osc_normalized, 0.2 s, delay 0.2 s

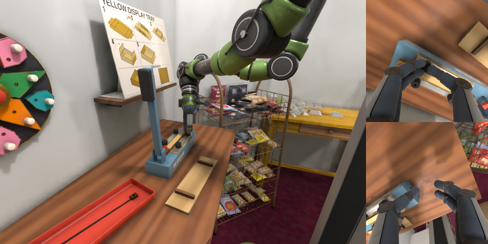R 528 -252 118, 0 0 -100, -48 -88 0, 29, tips 0 -23 145, 12 22 147, -12 22 147. L 484 -96 88, 1 -5 -100, -40 92 -5, 5, tips 0 10 142, 12 -11 145, -12 -13 145. Base. Camera 274 569 382, 31 -88 -35, -94 -34 2

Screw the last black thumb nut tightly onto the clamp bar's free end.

[0.000, 0.002, 0.001, 0.000, 0.000, 0.000, 0.55, 0.000, 0.000, 0.000, 0.000, 0.000, 0.000, 0.000, 0.000, 0.000, -0.002, 0.000, 0.000, 0.003, 0.004, -0.635, 0.99, 0.000, 0.000, 0.000, 0.000, 0.000, 0.000, 0.000, 0.000, 0.000, 0.000, 0.000, 0.000]
